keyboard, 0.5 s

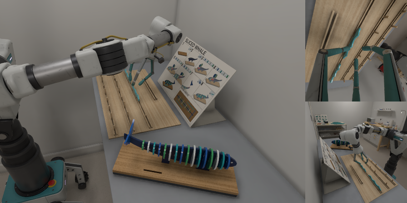R -65 494 845, -39 91 -13, -86 -41 -29, 46, tips 0 -29 200, 25 14 199, -25 15 200. Base. Camera 1429, 3 59 81, 100 -5 0

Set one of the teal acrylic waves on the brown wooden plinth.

> f5
